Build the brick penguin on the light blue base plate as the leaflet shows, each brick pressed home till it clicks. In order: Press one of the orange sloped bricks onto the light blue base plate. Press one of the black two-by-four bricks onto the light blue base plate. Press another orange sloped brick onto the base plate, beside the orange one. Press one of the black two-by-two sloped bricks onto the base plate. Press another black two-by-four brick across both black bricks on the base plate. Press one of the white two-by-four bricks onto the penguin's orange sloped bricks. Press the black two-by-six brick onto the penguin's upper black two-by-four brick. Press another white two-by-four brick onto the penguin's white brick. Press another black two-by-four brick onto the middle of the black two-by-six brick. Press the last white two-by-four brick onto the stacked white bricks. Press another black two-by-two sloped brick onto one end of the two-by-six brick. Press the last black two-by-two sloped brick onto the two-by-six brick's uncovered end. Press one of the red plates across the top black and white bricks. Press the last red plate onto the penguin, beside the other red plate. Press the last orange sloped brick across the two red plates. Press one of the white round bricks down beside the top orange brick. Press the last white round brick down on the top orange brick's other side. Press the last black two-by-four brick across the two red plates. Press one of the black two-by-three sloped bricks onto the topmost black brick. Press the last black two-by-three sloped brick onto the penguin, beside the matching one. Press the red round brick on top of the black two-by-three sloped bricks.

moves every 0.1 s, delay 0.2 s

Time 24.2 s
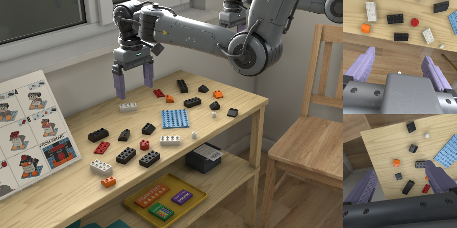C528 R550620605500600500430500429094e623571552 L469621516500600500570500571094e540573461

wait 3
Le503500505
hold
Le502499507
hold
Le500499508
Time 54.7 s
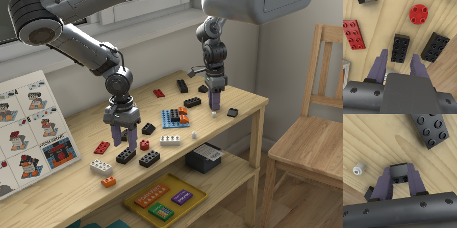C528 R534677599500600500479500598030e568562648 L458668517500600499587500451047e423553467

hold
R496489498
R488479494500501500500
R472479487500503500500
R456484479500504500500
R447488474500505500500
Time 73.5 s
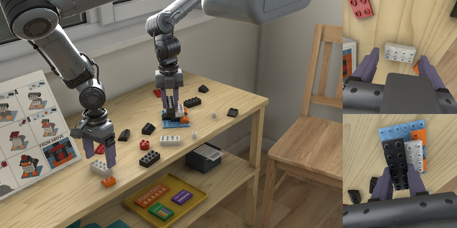C528 R493664576501600500600499506030e535566627 L440672503500600499580500440079e426546454

R500503499 L499506500500500500460
R500508500 L500503500
R500512500 L501501500500500500460
R500512500 L500501499500500500460
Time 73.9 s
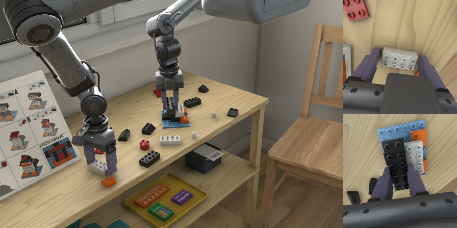C528 R493665576501600500600499506030e535566627 L440677503500600499580499440079e426550456

L500501499500500500490
L500501499500500501490
L500501499500500500490
hold
hold
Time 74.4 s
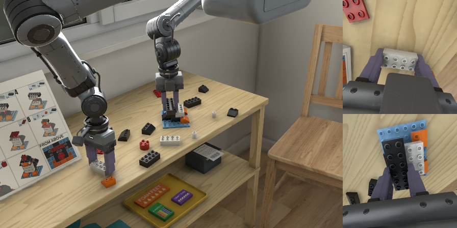C528 R493666576501600501600499506030e535566626 L440677503500600499580500440063e426550456

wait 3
R500505500
R500501500499500500510
hold
R500501500500500500500
hold
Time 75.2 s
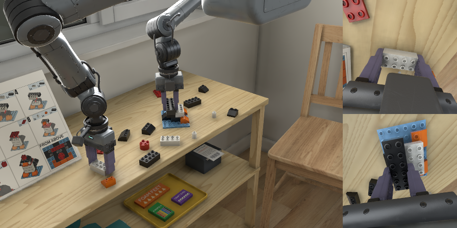C528 R493666576501600500600499506030e535567626 L440677503500600499580499440063e426550456

hold
hold
R500497500 L501499501
R500486500500502500500 L504489505500503500500
R502476504500506500506e499484510 L509479513500506500500
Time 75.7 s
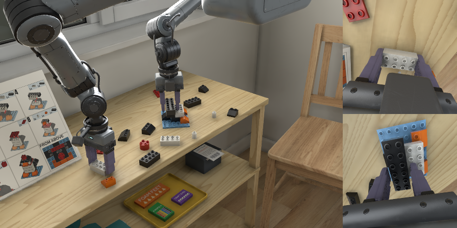C528 R493666576501600500600499506040e535567626 L440677503500600499580499440063e426550456

R508480518500521500500e507479520 L520478528500510500500
R517490533500538500500e521485528 L531481543500514500500
R524496543500545500500e535494532 L538483551500515500500
R525500547500545500500e543499532 L539485551500515500500
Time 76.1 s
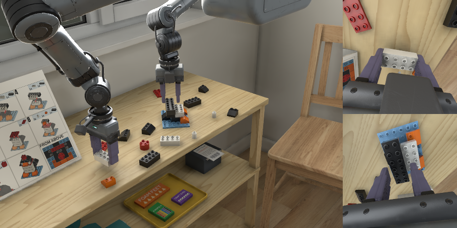C528 R494658578501600500600499491040e537561631 L445670508500600499574499433063e425549458

R525503548500545500500 L538486550500515500500
R525504549500545500500 L537487550499514500500e500511569
R526504550500545500500 L538488550499514500500e506508572
R526505550500545500500 L538489551500514500500e512507569
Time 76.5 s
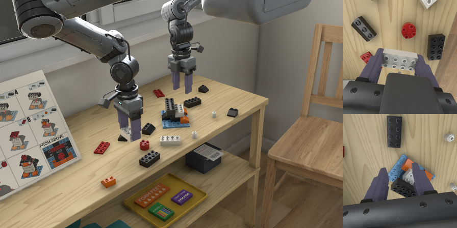C528 R506658599500600500570500428046e555560644 L463662531500600500556500417063e422554482

R526507549500545500500 L538490550500514500500e518506566
R525509547500545500500 L538491550500514500500e524505564
R523510545500544500500 L539493550500514500500e529503561
R521511540500541500500e533505501 L538495550500515500500e533496560
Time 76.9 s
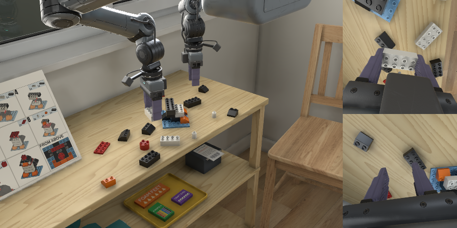C528 R518660621500600499506499400046e577559651 L481657553499600499537499407063e428557513

R514513527501531500500 L535502545500516500500e535491555
R507515513501520500500 L529509537500514500500e533497541
R501509504500510501500 L516516521500509500500
R500503500 L504520506
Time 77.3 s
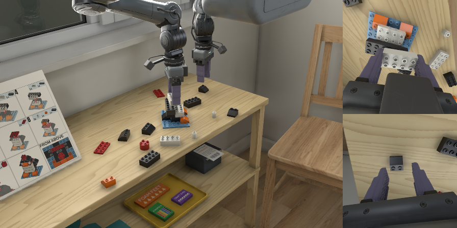C528 R528665637500600500449500414046e591561652 L498656574499600499514499401063e443556539

L499513500
hold
hold
hold
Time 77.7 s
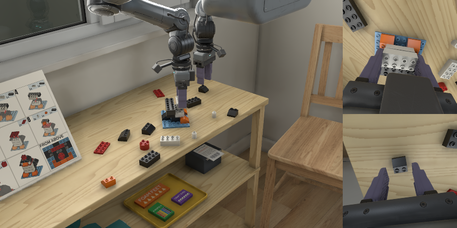C528 R528667638499600500441499419046e592562651 L503663579499600499506499400063e450559544

L498503499
L496505499
L496505499
hold
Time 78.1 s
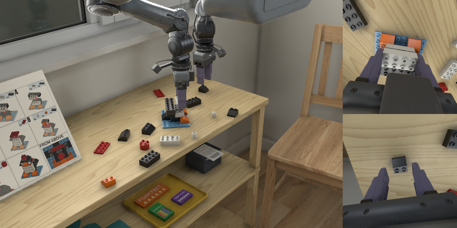C528 R528667638499600500441499419046e592562651 L502663579499600499506499400063e449559544

L500502500
L501503500
L500508500
L500511500
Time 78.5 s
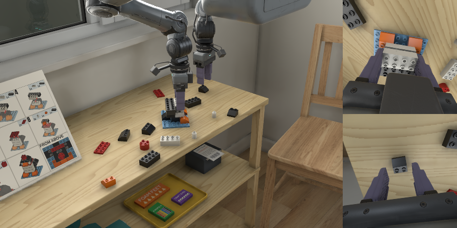C528 R528667638499600500441499419046e592562651 L501665579499600499506499400063e449560543

L500512500
hold
hold
L500505500
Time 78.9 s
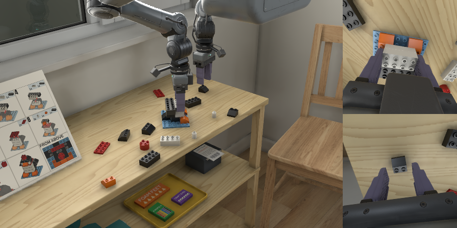C528 R528667638499600500441499419046e591561651 L501666579499600499506499400063e449561543

L500501500500499500510
L500500500
hold
hold
hold
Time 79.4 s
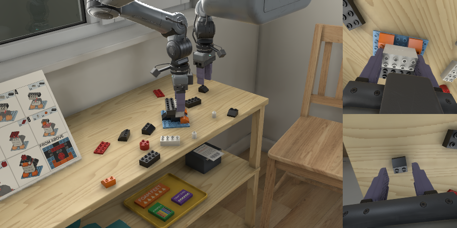C528 R528667638499600500441499419046e592562651 L501666579499600499507499400063e449561543

hold
L500498500
L499486498500499500500
L497474493500496500474
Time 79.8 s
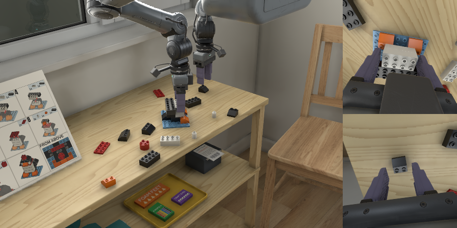C528 R528667638499600500441499419046e592562651 L501666579499600499507499400073e449561543

L490479472500488500500
L483491450500481500500e470497465
L480499438500479500500e468499456
L480502438500480500500
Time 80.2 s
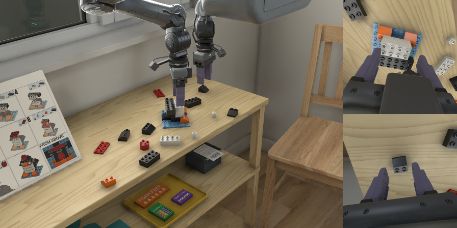C528 R528667639499600500441500419046e592562651 L499658574499600499516499401073e443558539

L481505439500480500500
L480506440500480500500
L480507439500481500500
L480509440500481500500e487496431
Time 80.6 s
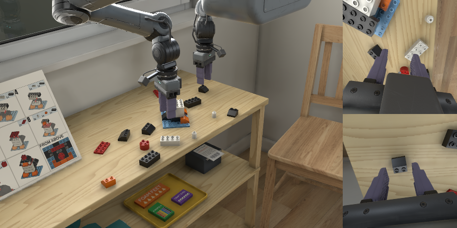C528 R528667638499600500441499419046e592562651 L489658547499600500546500411047e430558517

L482511445500481500500
L485512452500483499500
L490514468500487499500e505500451
L494515484500492500500e507507471
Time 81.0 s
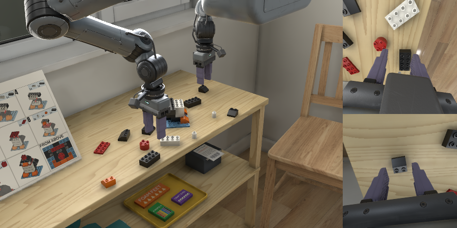C528 R528667638499600500441499419046e592562651 L480662521499600500571500429047e423557487

L498510496e505506486
L500503499500499500500
hold
hold
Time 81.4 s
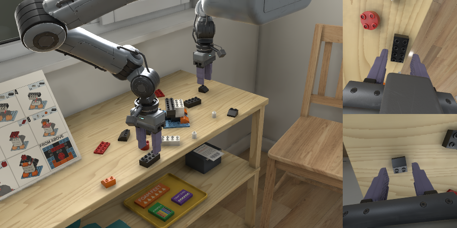C528 R528667638499600500441499419046e592562651 L477668512500600500580500439047e424558471

L499510501
L499520501
L500519500
L500514500500499500460
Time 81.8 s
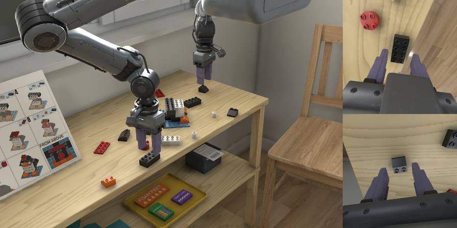C528 R528667638499600500441499419046e591562651 L476669512500600499580500440047e425559471

L500510500500499500460
L500507500500500500460
hold
hold
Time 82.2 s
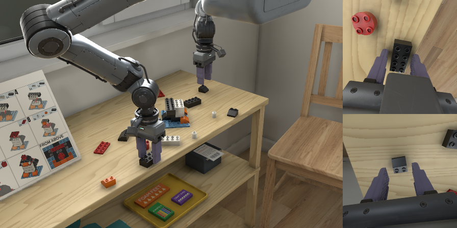C528 R528667638499600500441499419046e591562651 L476676512500600499580500441047e426563473

L500500500500500500468
hold
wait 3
L501487504500498500500
L502475512500495500500
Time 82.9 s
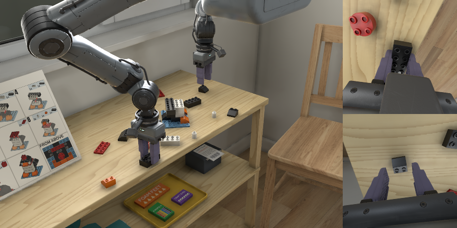C528 R528667638499600500441499419046e591562651 L476677512500600499580500440031e426563473

L505472529500490500500e494497528
L510474546500486500500e496504550
L512478556499484500500e501507561
L513482559499484500500e506506563
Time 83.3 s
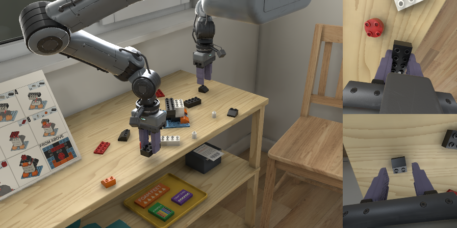C528 R528667638499600500441499419046e592562651 L477670515500600499584500445031e425561477

L513484559499484500500e510504561
L513486559500484500500e512496561
L513488560500484500500e514486563
L512490559500484500500e518482560
